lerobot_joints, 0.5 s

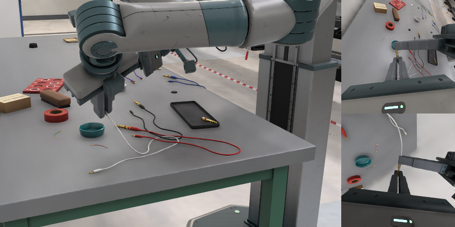R joints 90 -12 -106 84 -144 95 -22, 704 170 133, 84 -16 -51, 49 62 61, 5. L joints 79 33 -78 51 -57 95 -61, 700 214 104, -30 -64 -71, -91 -2 41, 7. Torso joints 705. Base. Camera 1084 1016 387, -54 -78 -32, -83 56 1
{"right_j1.pos": 89.9, "right_j2.pos": -12.4, "right_j3.pos": -106.1, "right_j4.pos": 83.7, "right_j5.pos": -144.4, "right_j6.pos": 95.3, "right_j7.pos": -22.3, "right_grip.pos": 4, "left_j1.pos": 78.8, "left_j2.pos": 32.9, "left_j3.pos": -77.5, "left_j4.pos": 51.1, "left_j5.pos": -57.0, "left_j6.pos": 94.7, "left_j7.pos": -61.1, "left_grip.pos": 6, "t1.pos": 705.3, "forward.pos": 0.0, "left.pos": 0.0, "turn_left.pos": 0.0}

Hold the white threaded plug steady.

{"right_j1.pos": 89.9, "right_j2.pos": -12.0, "right_j3.pos": -105.7, "right_j4.pos": 84.1, "right_j5.pos": -144.2, "right_j6.pos": 94.8, "right_j7.pos": -22.5, "right_grip.pos": 17, "left_j1.pos": 78.8, "left_j2.pos": 32.9, "left_j3.pos": -77.5, "left_j4.pos": 51.0, "left_j5.pos": -56.8, "left_j6.pos": 94.7, "left_j7.pos": -60.9, "left_grip.pos": 0, "t1.pos": 705.4, "forward.pos": -0.1, "left.pos": 0.1, "turn_left.pos": 0.0}
